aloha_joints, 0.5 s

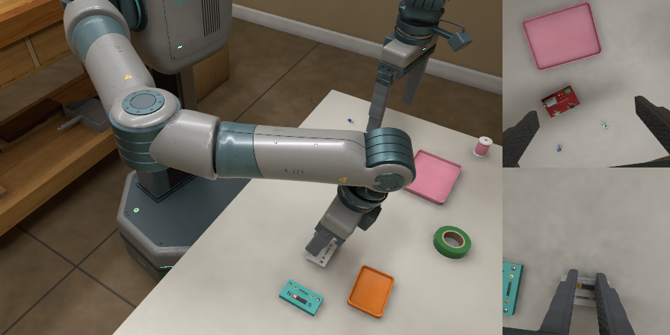R joints 90 25 -89 62 98 -105 -153, 690 -223 24, -29 -3 -96, -19 98 2, 24. L joints 99 20 -84 85 98 -99 66, 647 64 137, 0 0 -100, 0 -100 0, 128. Torso joints 557. Camera 919 -642 665, -49 52 -70, 73 69 0
[1.728, 0.347, -1.471, 1.484, 1.703, -1.735, 1.158, 1.00, 1.571, 0.439, -1.559, 1.088, 1.716, -1.830, -2.665, 0.19, 0.557]

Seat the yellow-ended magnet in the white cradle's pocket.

[1.727, 0.347, -1.471, 1.484, 1.702, -1.735, 1.157, 1.00, 1.574, 0.458, -1.561, 1.149, 1.691, -1.804, -2.626, 0.11, 0.557]
